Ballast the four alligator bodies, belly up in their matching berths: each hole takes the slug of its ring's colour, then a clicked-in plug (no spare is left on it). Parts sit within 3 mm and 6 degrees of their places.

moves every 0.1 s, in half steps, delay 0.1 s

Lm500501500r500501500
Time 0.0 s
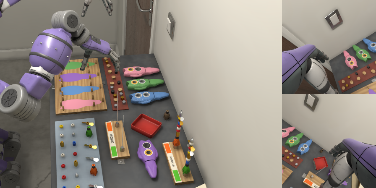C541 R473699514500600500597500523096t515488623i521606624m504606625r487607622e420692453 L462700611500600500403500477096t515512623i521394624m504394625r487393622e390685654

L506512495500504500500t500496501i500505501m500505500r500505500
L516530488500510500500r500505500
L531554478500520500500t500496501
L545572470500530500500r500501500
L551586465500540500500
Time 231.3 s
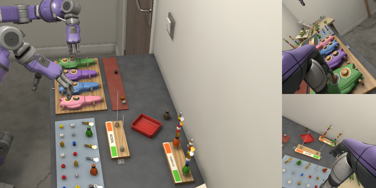C541 R438700479500600500600500493096t515488623i521606624m504606625r487607622e369692436 L432757612502599486480514597000t521456580i518454624m506457575r490460566e363735664

L500538500
L500548503503500500500
L501556504
L501558504i499497501
L500544503i499498501
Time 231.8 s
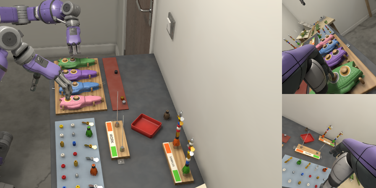C541 R437699479500600500600500493096t515488623i521606624m504606625r487607622e369692436 L432759612504599484480516597000t521457581i518456623m506457575r490460566e362736663

L505504503500500500500
Li499497501
Li499495502
hold
hold
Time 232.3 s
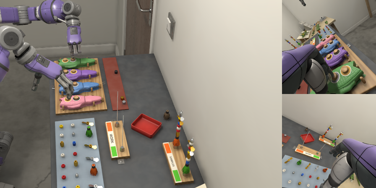C541 R438699480500600500600500493096t515488623i521606624m504606625r487607622e369692436 L433759612505599484480517597000t521456580i518454624m506457575r490460566e363736663

L500490497i499495502
L500478497
L500476500i500498501
Li500502500
hold
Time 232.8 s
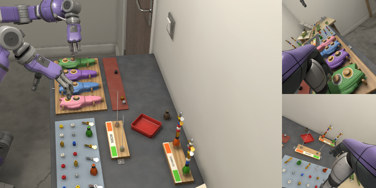C541 R438699479500600500600500493096t515488623i521606624m504606625r487607622e369692436 L433755612505599484480516597000t521456580i517449625m506457575r490460566e363735664

hold
hold
Lt500499508i499492503
Lt498508529i497473504
Lt496532542i498455502
Lt495551533i499454497
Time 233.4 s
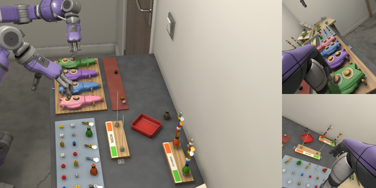C541 R438699480500600500600500493096t515488623i521606624m504606625r487607622e369692436 L433755612505599484480516597000t519459601i515434628m506457575r490460566e363735664

Lt497546513i501469495
Lt499527499
hold
hold
hold
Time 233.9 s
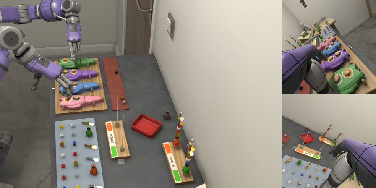C541 R438699480500600500600500493096t515488623i521606624m504606625r487607622e369692436 L433755612505599484480516597071t516511623i515394624m506457575r490460566e363735664

Lt500491502i500503501
Lt499485502i499508502
Lt499483501i499511501
Lt500488500i500513501
Lt500489500i500511500
Lt500487500i500511500
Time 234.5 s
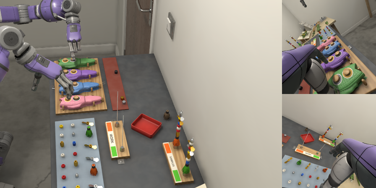C541 R438699480500600500600500493096t515488623i521606624m504606625r487607622e369692436 L433755612505599484480516597047t515494624i515407626m506457575r490460566e363735664

Lt500486500i500511500
Lt500489500i500511500
Lt500492500i500512500
Lt500499500i500511500
Lt500498500i500506500
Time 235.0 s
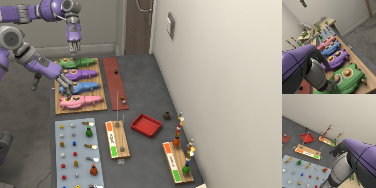C541 R438699480500600500600500493096t515488623i521606624m504606625r487607622e369692436 L433755612505599484480516597021t515477625i515425626m506457575r490460566e363735664

Lt500498499i500503499
Lt501492498i501507498m500500498r500500498
Lt500499500i500502500m500499500r499500500
Lt500498500i500504500m500500499r500500499
Lt500495499i500507499m500500497r500499498
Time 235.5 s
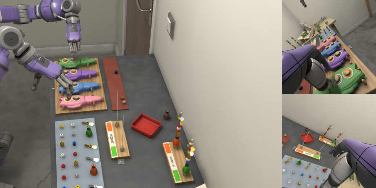C541 R438699480500600500600500493096t515488623i521606624m504606625r487607622e369692436 L433755612505599484480516597011t515471623i516434625m506456573r490460565e363735664

L500502497501500502500t500502500i500498500m500500501r500500501
L500504497508500504500
L498508497517500505500
L496510495522500506500t500502501
L496512495521500507500
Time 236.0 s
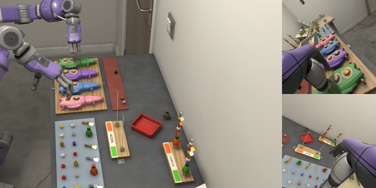C541 R438699480500600500600500493096t515488623i521606624m504606625r487607622e369692436 L433756612502599490480510598014t515474624i516433625m506456574r490460566e365734663

L498518497512502503500
L499522498
L499520498
L500516500
hold
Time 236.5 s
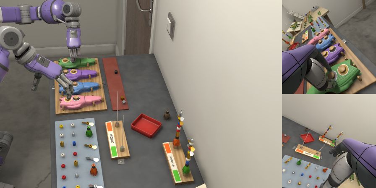C541 R438699480500600500600500493096t515488623i521606624m504606625r487607622e369692436 L432761612500600500481500598015t515474625i516432625m506456575r490460566e366735662

L500504500
hold
Lt500499500
hold
L501500502501498502500i499501501
L501498502
L501498502i499501500
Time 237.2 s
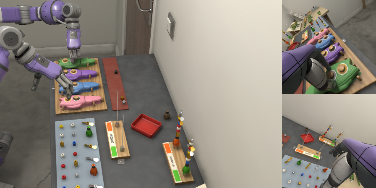C541 R438699480500600500600500493096t515488623i521606624m504606625r487607622e369692436 L432761612500600500480500598016t515474625i515432625m506456575r490460566e366735662

hold
L500498500
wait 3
Lt500494500i501506500
hold
Lt500495500
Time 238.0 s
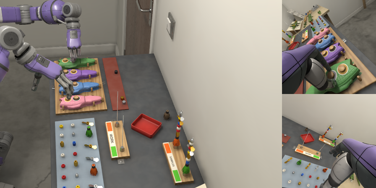C541 R438699480500600500600500493096t515488623i521606624m504606625r487607622e369692436 L432761612499600500480499598013t515473625i515434626m506456574r490460566e366735662

Lt500496499i500505499m500500499r500500499
L498502501t500494498i500506498m500500497r500500497
L497502502t500497499i500502499m499500500r501500500
L497500502m500500501r500500501
L497496502t500493499i501506499m500501500r500499500
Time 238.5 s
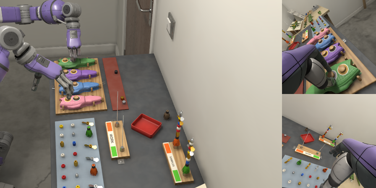C541 R438699480500600500600500493096t515488623i521606624m504606625r487607622e369692436 L432761612500600500480500598008t515470624i515438625m506456573r490460564e366735663

L498488501m500500497r500500497
L500474500r500500497
L502470499i501507498m500500497r500500497
L500480500t501496499i501505499m500500497r500499498
L500494500m500500497
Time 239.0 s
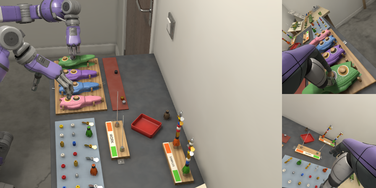C541 R438699480500600500600500493096t515488623i521606624m504606625r487607622e369692436 L431757612499600500480499598007t515469625i516438626m506456571r490460562e367733663

Lt501497499i500503499m500500499
Lt500497499r500500501
Lt500496499m500500502
L500506500t499501500i499498500m500500502r500501505
L500514500m500500502
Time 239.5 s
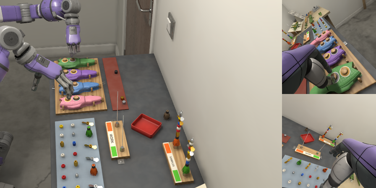C541 R438699480500600500600500493096t515488623i521606624m504606625r487607622e369692436 L431756612500600500480499598003t516466624i516441625m506456569r490459562e367733663

L500520500i500498501m500500502
L500518500m500500502
L499514498m500500502
L499510498m500500502
L500510500m500500502
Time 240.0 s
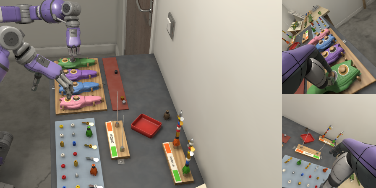C541 R438699479500600500600500493096t515488623i521606624m504606625r487607622e369692436 L431760612500600500480500598006t515468624i516438626m506456572r490460566e366734663

Lt500499500i500502499
L500504500t500498500
hold
Lt501497500
Lt501496500i500502500
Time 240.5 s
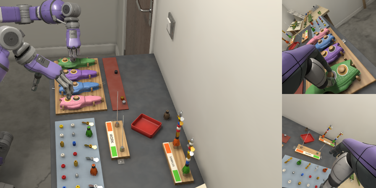C541 R438699480500600500600500493096t515488623i521606624m504606625r487607622e369692436 L431761612500600500480500598008t515470625i516438625m506456574r490460566e366735663

hold
Lt500499499i499499500
Lt500503498i499495499
Lt500504498i499494499
Lt500504499i499493500
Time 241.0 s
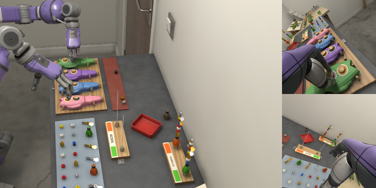C541 R438699480500600500600500493096t515488623i521606624m504606625r487607622e369692436 L431761612500600500480500598009t515470625i515437625m506456574r490460566e366735663

Lt500503500
L500490500t500501501i500499501
L500480500
L501476502
L500478500i500501500
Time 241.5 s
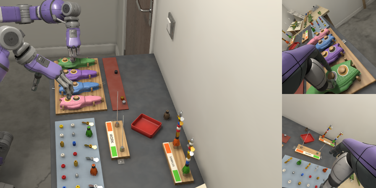C541 R438699480500600500600500493096t515488623i521606624m504606625r487607622e369692436 L431759612500600500480499598016t515474624i515431626m506456574r490460566e366734663

L500486500
hold
hold
hold
L486502498
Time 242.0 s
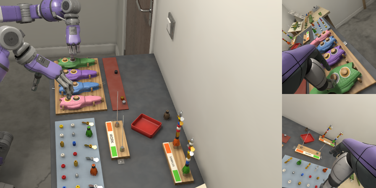C541 R438699480500600500600500493096t515488623i521606624m504606625r487607622e369692436 L431756612499600500480499598015t515474624i515432626m506456574r490460566e367733663

L471504495
L464504493
L464506493
L473512495
L485520497
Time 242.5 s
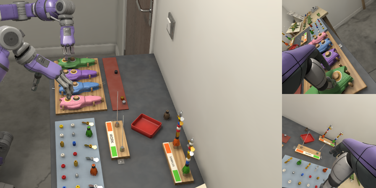C541 R438699480500600500600500493096t515488623i521606624m504606625r487607622e369692436 L424757611500600501480499598015t515474624i515432626m506456574r490460566e362732666

L494520499
L500516500
L500510500
hold
hold
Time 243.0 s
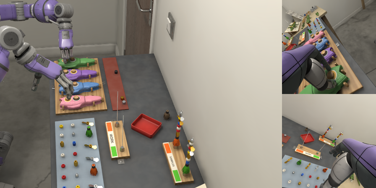C541 R438699480500600500600500493096t515488623i521606624m504606625r487607622e369692436 L423761611499600500480500598015t515474624i515432626m506456574r490460566e359732667

hold
L500498500499502498500
L500496500
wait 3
Lt500495500i500507500
hold
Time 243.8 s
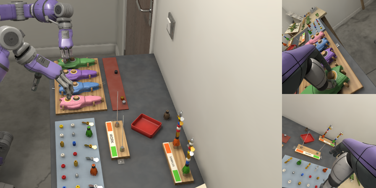C541 R438699480500600500600500493096t515488623i521606624m504606625r487607622e369692436 L423761611500600500481500598015t515474624i515432626m506456574r490460566e359732667

Lt500495500
Lt500497499i501505499
Lt500494499i501507498m500500497r500500497
Lt500495498
L499498498t501493498i501506498m500500497r500500497
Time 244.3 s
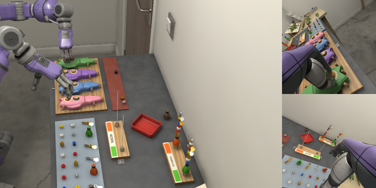C541 R438699480500600500600500493096t515488623i521606624m504606625r487607622e369692436 L423761611500600500481500598007t515470625i515439626m507456573r490460564e359732667

L499496498m500500497r500500497
L500486500m500500497r500500497
L500472500m500500497
L500472500m500500497r500499498
L500482500
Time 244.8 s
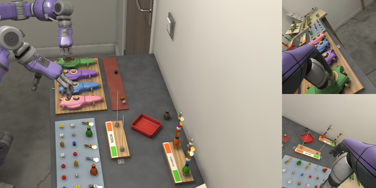C541 R438699480500600500600500493096t515488623i521606624m504606625r487607622e369692436 L423757610500600500481500598002t516466623i516442624m507456568r490460560e359732667

Lt500499500r500499499
Lt499504502i499495502m499500507r500501507
Lt499502501i499498501r500501506
L504502476500492500500t499509501i499489501m500500505r500501505
L513504436500478500500t500508500m500500502
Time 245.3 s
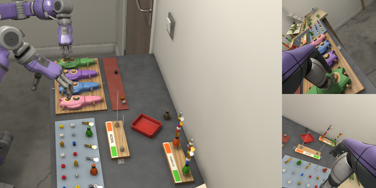C541 R438699480500600500600500493096t515488623i521606624m504606625r487607622e369692436 L423756610500600500480500598003t515466624i516441625m506456573r490460565e360731667

L520504406500468500500r500500501
L521504394500464500500t500503500
L516508414500470500500
L509516450
L502520483
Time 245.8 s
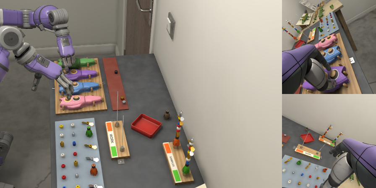C541 R438700479500600500600500493096t515488623i521606624m504606625r487607622e369692436 L427758588499600501456499590015t515474624i515432625m506456574r490460566e370738658

L500520497
L500514500
hold
hold
hold
hold
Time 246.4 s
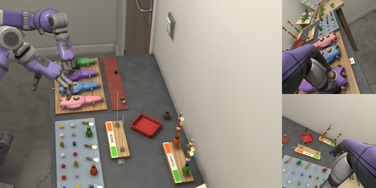C541 R438699480500600500600500493096t515488623i521606624m504606625r487607622e369692436 L427761587500600500456500590015t515474624i515433625m506456574r490460566e370740657

L498498501
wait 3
Lt500495500i500504500
hold
Lt500495500i500505500
Lt500499500i500501500
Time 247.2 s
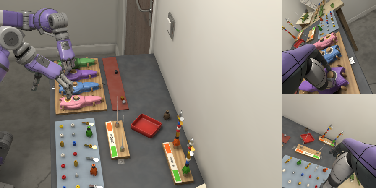C541 R438699480500600500600500493096t515488623i521606624m504606625r487607622e369692436 L427761588500600500456500590010t515471624i516435625m506456574r490460566e370740657

Lt500496499i500505499m500500498r500500498
Lt500495499m500500497r500500497
Lt500495499i500505499m500500497r500500497
L502500499t501495499i501505499m500500497r500500497
L502498499t501494499m500500497r500500497
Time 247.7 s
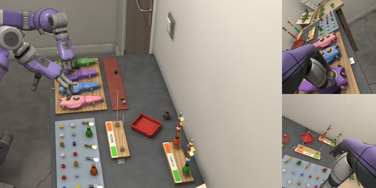C541 R438699480500600500600500493096t515488623i521606624m504606625r487607622e369692436 L427761588500600500456500590007t515469624i515438625m506456571r490460563e370740657

L502496499m500500497
L499486498t500494499m500500497r500499498
L499472498
L500472500
L500484500t500496499i500504499m500500499r500499499
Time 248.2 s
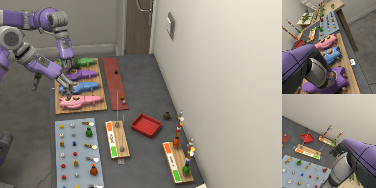C541 R438699480500600500600500493096t515488623i521606624m504606625r487607622e369692436 L427758587500600500456500590004t515467624i516440625m506456567r490459560e371739657

Lt500503501i499497501m500502505r500501506
Lr500501506
Lr500501505
L508502501t500507500i500494500m500500502r500500502
L522504506t500508500i500493500m500499502
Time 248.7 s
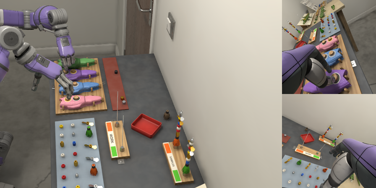C541 R438699480500600500600500493096t515488623i521606624m504606625r487607622e369692436 L427756587500600500456500590003t515467624i516439625m506458571r490460565e372739657

L532504508
L536506507i499497500
L531510507m500499501
L521516504
L510518503
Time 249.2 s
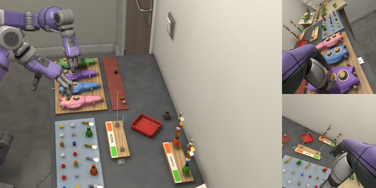C541 R438699480500600500600500493096t515488623i521606624m504606625r487607622e369692436 L434758589499600500456500590015t515474624i515432625m506457573r490460566e375739654

L503518500
L500514500
hold
hold
hold
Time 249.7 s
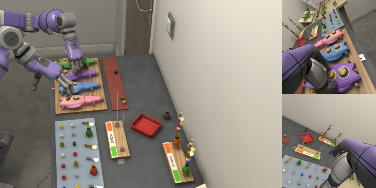C541 R438699480500600500600500493096t515488623i521606624m504606625r487607622e369692436 L436761589500600500456500590015t515474624i515432625m506457574r490460566e374741654

hold
L503498500500498500500
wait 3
Lt500495500i500505500
hold
Lt500495500i501505500
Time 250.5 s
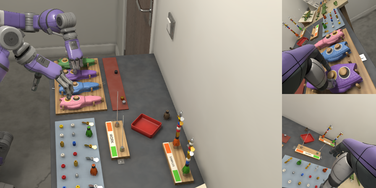C541 R438699480500600500600500493096t515488623i521606624m504606625r487607622e369692436 L436761589500600500455500589012t515472624i515434626m506457574r490460566e375740654

Lt500498499
Lt500495498i501506498m500500498r500500498
Lm500500497r500500497
Lt500495499i500504499m500500497r500500497
Lm500500497r500500497
